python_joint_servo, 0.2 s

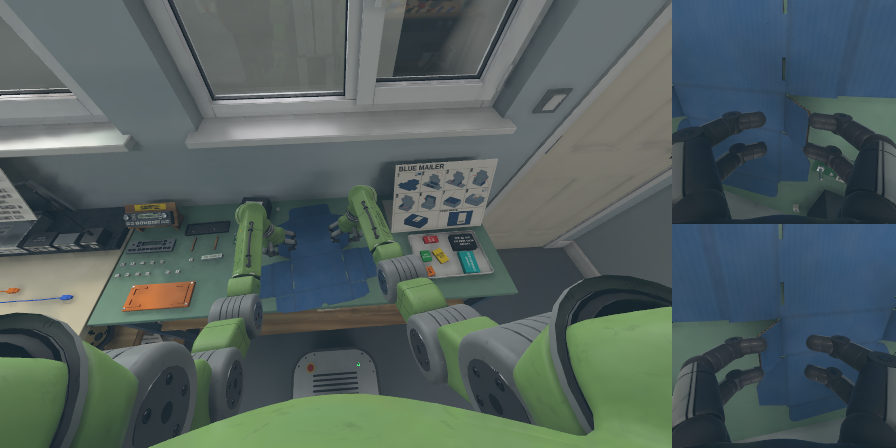R joints -9 19 26 40 46 -103 -58, 571 -64 60, -2 23 -97, -13 96 23, 38, tips 18 -24 129, 18 30 130, -18 30 131, -18 -30 129. L joints 4 6 29 57 49 -110 -51, 539 176 59, 5 -23 -97, -13 96 -23, 41, tips 18 31 129, 18 -26 129, -18 -26 129, -18 30 129. Torso joints 828. Base. Camera 102 -4 863, 56 -4 -83, -6 -100 0
right.servo_j([-0.150, 0.337, 0.456, 0.703, 0.795, -1.793, -1.017])
right.gripper.move(0.038)
right.move_thumb(0.018, -0.024, 0.129)
right.move_index(0.018, 0.030, 0.130)
right.move_middle(-0.018, 0.030, 0.131)
right.move_ring(-0.018, -0.030, 0.129)
left.servo_j([0.076, 0.102, 0.502, 1.001, 0.850, -1.918, -0.888])
left.gripper.move(0.041)
left.move_thumb(0.018, 0.031, 0.129)
left.move_index(0.018, -0.026, 0.129)
left.move_middle(-0.018, -0.026, 0.129)
left.move_ring(-0.018, 0.030, 0.129)
torso.move(0.828)
base.move(0.000, 0.000, 0.000)

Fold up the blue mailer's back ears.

right.servo_j([-0.188, 0.362, 0.443, 0.673, 0.834, -1.774, -0.994])
right.gripper.move(0.044)
right.move_thumb(0.018, -0.030, 0.130)
right.move_middle(-0.018, 0.030, 0.130)
right.move_ring(-0.018, -0.025, 0.130)
left.servo_j([0.036, 0.122, 0.493, 0.972, 0.889, -1.890, -0.863])
left.gripper.move(0.039)
left.move_thumb(0.018, 0.029, 0.130)
left.move_index(0.018, -0.027, 0.130)
left.move_middle(-0.018, -0.026, 0.130)
left.move_ring(-0.018, 0.026, 0.129)
torso.move(0.827)
